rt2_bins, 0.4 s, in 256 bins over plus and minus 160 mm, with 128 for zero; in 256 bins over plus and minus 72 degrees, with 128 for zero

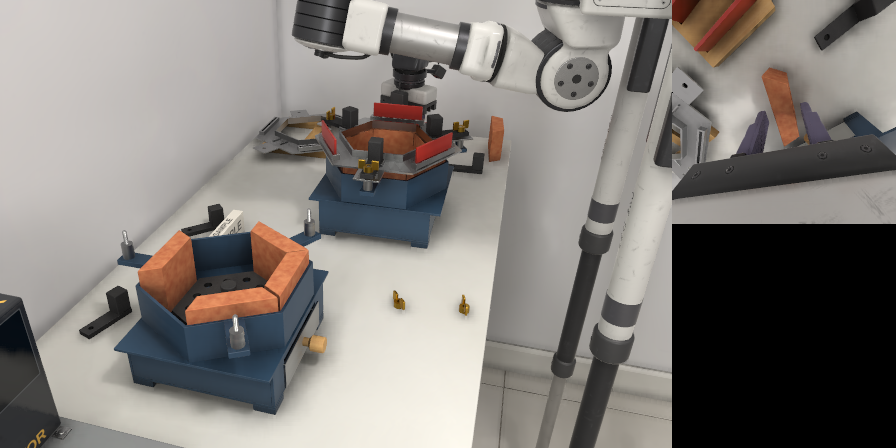R 519 -280 857, 0 0 -100, -92 39 0, 46. Base. Camera 306 975 1369, 25 -83 -50, -96 -28 0

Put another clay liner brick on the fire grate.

0 128 128 122 128 128 127 149 128 128 128
